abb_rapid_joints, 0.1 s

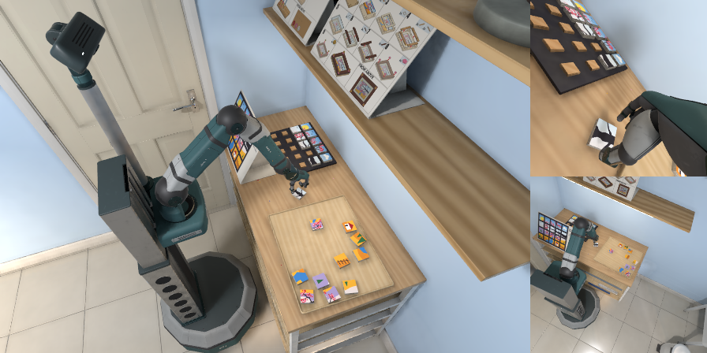R joints -4 44 112 -8 -7, 591 51 49, -8 -8 -99, 98 17 -10, 38, tips 15 10 124, 14 82 125, 7 44 74. Torso joints 677. Base. Camera 178 -784 1227, 19 62 -76, 93 -35 -6
MoveAbsJ [-4.3,44.4,111.8,-7.7,-6.9], vmax, fine, tool0;
g_MoveTo 37.9;
Set_thumb [14.9,10.2,124.2];
Set_index [14.5,82.5,125.4];
Set_middle [6.5,43.8,74.0];
Set_torso [677.2];
Set_base [0.0,0.0,0.0];

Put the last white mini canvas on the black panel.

MoveAbsJ [-5.5,45.4,115.9,-19.5,-21.3], vmax, fine, tool0;
Set_thumb [14.9,9.9,124.3];
Set_index [14.4,82.4,125.4];
Set_middle [6.5,43.9,73.7];
Set_base [0.1,0.0,0.0];
